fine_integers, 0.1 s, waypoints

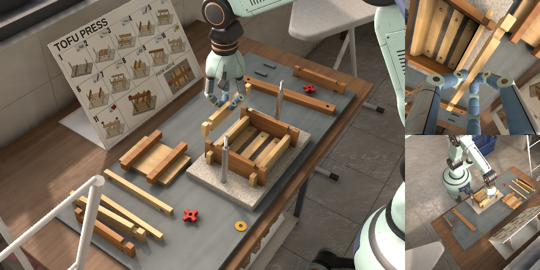R 442 8 139, -7 0 -100, 100 0 -7, 7, tips 0 -16 146, 6 7 143, -6 7 143. Base. Camera -28 767 848, 43 -60 -68, -81 -59 1
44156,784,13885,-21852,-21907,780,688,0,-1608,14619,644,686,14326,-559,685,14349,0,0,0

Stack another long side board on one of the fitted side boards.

42336,1938,13285,-21818,-21800,803,0,0,-454,14066,44,85,13924,95,-18,13857,2,-9,0
